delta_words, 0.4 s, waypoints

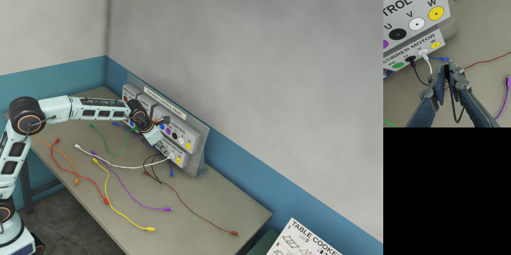R 57 879 1054, 47 83 30, 54 0 -84, 10. Base. Camera 1072, 12 57 81, 98 -20 0

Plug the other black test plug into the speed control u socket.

R left 10 up 10 away 50 tipaway 6 ccw 13 tipright 7 close 9 B500500500
